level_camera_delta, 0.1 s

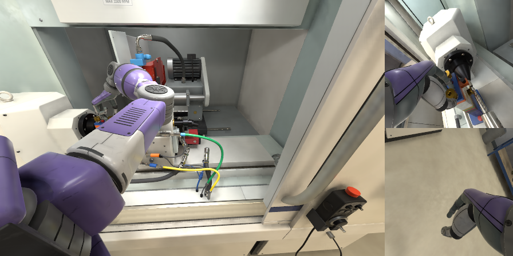R 331 818 -269, -32 88 -36, 90 39 16, 13, tips 14 27 125, 15 67 125, 6 44 74, -10 40 66. L -395 275 554, 0 100 0, 100 0 10, 21, tips 15 -27 124, 24 -63 126, 6 -63 126, -10 -40 66. Base. Head 37 31. Camera 1458, 0 52 85, 100 0 0

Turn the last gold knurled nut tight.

R500500500t500501500i500500500m500500500r500500500 L501500500500500500484t500490498i499504499m500502498r500500498 B500500500
